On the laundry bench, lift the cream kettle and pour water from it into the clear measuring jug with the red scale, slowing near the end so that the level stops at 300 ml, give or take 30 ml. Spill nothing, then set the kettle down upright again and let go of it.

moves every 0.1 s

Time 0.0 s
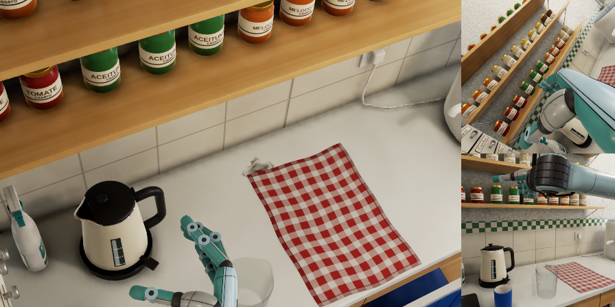C553 R486727368414500552552495585114t518487647i525624648m505625649r485625645l467623622e621755343

hold
Rt508504502i500504499m500501500
Rt544531501i502518492m500511498r500505499l500501500
Rt568567484i504534480m500527495r498514495l497505497
Rt560597460i506540471m500541486r496535482l492512492
Rt512602444i505528476m501543476r495535480l488519484
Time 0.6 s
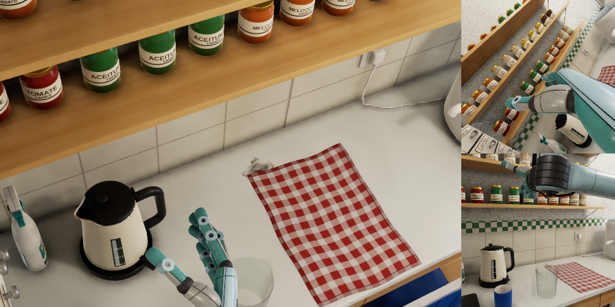C553 R486727368414500552552495585097t576532642i528648636m505645646r484635642l465625621e621755343

Rt479574456m501523484r496529479l489520481
Rt478535478i501506493m500515486r498511491l495507492
Rt489510494i500501498m500505495l498503497
Rt499500501i499480510m500490507r500493505l500498502
Rt503497503i497452512m500457520r502472515l501488508
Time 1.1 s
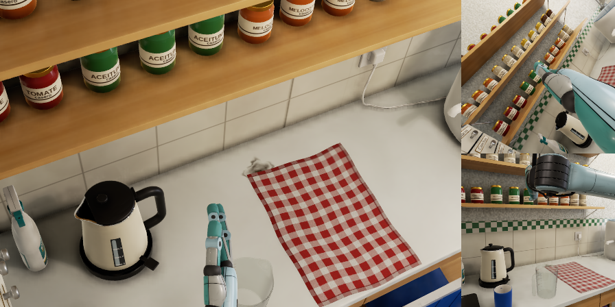C553 R486727368414500552552495585032t571620591i531661626m505678626r479667622l453644605e621755343

Rt503496504i497438502m500432513r504445513l505464514
Rt502496503i498454491m501440497r504442502l507448505
Rt502497502m501464490r502457493l506458496
Rt503498500m500487494l503477493
Rt503498500m500495498r500492496
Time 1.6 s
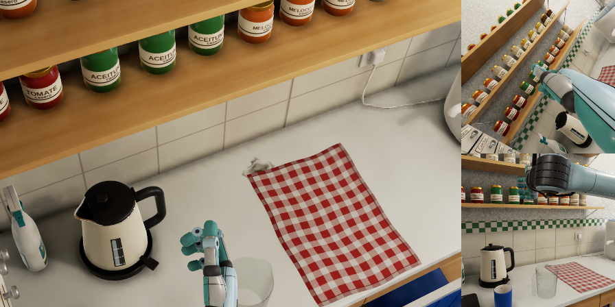C553 R486727368414500552552495585000t574616595i528597625m506603633r484599630l461588612e621755343

Rr500496497l501495497
R500501502500499500500
R499504506500498500500
R498509514500495500500
R496515522500491500500
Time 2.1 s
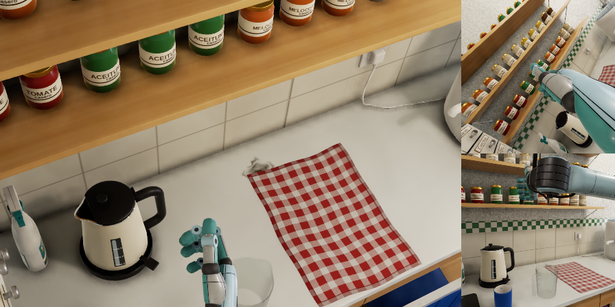C553 R486728369413500550550495587000t577614595i528596625m506600632r484593626l462582609e623755343

R495522534500486499500
R494529544499482499500
R495535551499479499500
R496537553499479499500
R498538552499479499500
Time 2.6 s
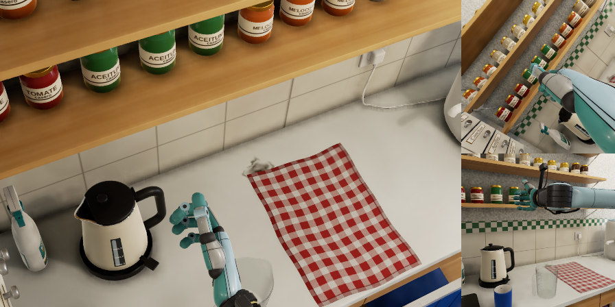C553 R483738384405500531531495595000t577614595i528596625m506600632r484593626l462582609e637758339

R499536549499480499500
R501534546499482498500
R502533544499483498500
R503529537499486498500
R503525530499489498500
